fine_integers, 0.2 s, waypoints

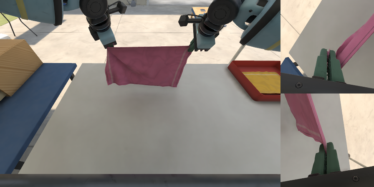R 653 -221 285, 53 -1 -85, 85 0 53, 2. L 657 127 294, 51 0 -86, -79 -40 -46, 4. Base. Head 0 50. Camera 189 0 531, 64 0 -77, 0 -100 0
65328,-22108,28471,19041,18974,5452,198,65664,12689,29364,-23276,15231,-6344,401,0,0,0,5,8732

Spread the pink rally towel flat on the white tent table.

65381,-22469,28381,19078,18901,5407,43,65723,13068,29384,-23182,15240,-6238,229,-1,-2,0,0,8732
